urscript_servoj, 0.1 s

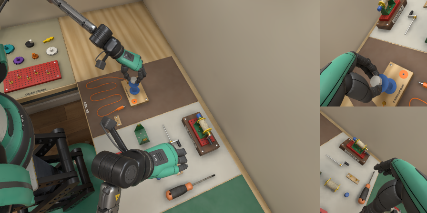R joints 42 73 -12 136 68 -92 47, 421 -262 229, 0 0 -100, 100 0 0, 96, tips 15 -12 123, 21 106 124, 4 106 125, -13 107 122, -28 104 102. L joints 125 51 -128 116 76 -38 40, 502 121 103, -1 1 -100, -84 54 1, 19, tips 15 -29 124, 23 -63 125, 6 -64 125, -10 -43 56, -22 -42 51. Torso joints 239. Base. Camera 331 -373 785, 27 42 -87, 89 -45 6
servoj([0.7338, 1.2716, -0.2125, 2.3714, 1.1821, -1.6127, 0.8180]) # right
rq_move(0) # right
set_thumb([0.015, -0.012, 0.123]) # right
set_index([0.021, 0.106, 0.124]) # right
set_middle([0.004, 0.106, 0.125]) # right
set_ring([-0.013, 0.107, 0.122]) # right
set_little([-0.028, 0.104, 0.102]) # right
servoj([2.1847, 0.8860, -2.2269, 2.0230, 1.3182, -0.6615, 0.6958]) # left
rq_move(204) # left
set_thumb([0.015, -0.029, 0.124]) # left
set_index([0.023, -0.063, 0.125]) # left
set_middle([0.006, -0.064, 0.125]) # left
set_ring([-0.010, -0.043, 0.056]) # left
set_little([-0.022, -0.042, 0.051]) # left
set_torso([0.239])
set_base([0.000, 0.000, 0.0000])

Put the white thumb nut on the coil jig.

servoj([0.7394, 1.2687, -0.2151, 2.3686, 1.1820, -1.6159, 0.8159]) # right
servoj([2.0975, 0.9195, -2.1429, 1.9251, 1.6721, -0.6187, 0.0739]) # left
rq_move(243) # left
set_thumb([0.018, -0.050, 0.118]) # left
set_index([0.022, -0.053, 0.121]) # left
set_middle([0.006, -0.054, 0.121]) # left
set_ring([-0.010, -0.043, 0.055]) # left
set_little([-0.021, -0.041, 0.051]) # left
set_base([0.000, 0.000, -0.0002])
